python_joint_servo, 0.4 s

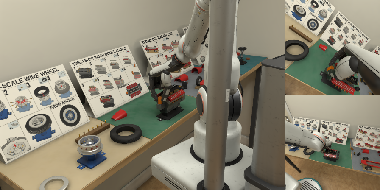R joints 31 -4 137 51 37 -104, 485 -115 116, 4 2 -100, 97 25 4, 3, tips 19 48 177, 29 80 178, 9 63 98, -14 59 88, -31 58 79. Torso joints 527. Base. Camera -468 675 641, 75 -54 -38, -60 -80 -5
arm.servo_j([0.541, -0.074, 2.399, 0.893, 0.644, -1.808])
arm.gripper.move(0.003)
arm.move_thumb(0.019, 0.048, 0.177)
arm.move_index(0.029, 0.080, 0.178)
arm.move_middle(0.009, 0.063, 0.098)
arm.move_ring(-0.014, 0.059, 0.088)
arm.move_little(-0.031, 0.058, 0.079)
torso.move(0.527)
base.move(0.000, 0.000, 0.000)

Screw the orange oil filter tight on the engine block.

arm.servo_j([0.543, -0.072, 2.397, 0.895, 0.642, -1.812])
arm.gripper.move(0.000)
arm.move_thumb(0.024, 0.048, 0.176)
arm.move_index(0.022, 0.084, 0.178)
arm.move_middle(0.009, 0.063, 0.097)
arm.move_ring(-0.014, 0.059, 0.087)
